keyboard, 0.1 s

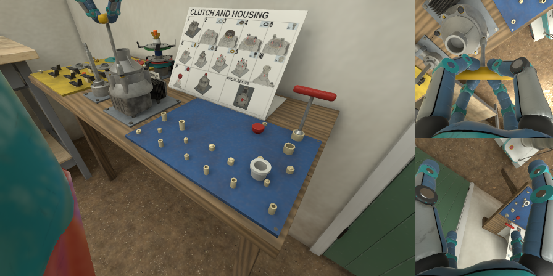R 394 -211 -61, 0 100 0, -68 0 73, 126, tips 0 -73 123, 72 0 123, 0 72 123, -72 0 123. L -223 31 477, -1 100 1, 86 1 -51, 18, tips 0 15 122, 16 0 122, 0 -17 122, -16 0 122. Base. Head 47 37. Camera 1090, 0 61 79, 100 0 0

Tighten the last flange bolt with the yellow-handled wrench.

L> q12 x15
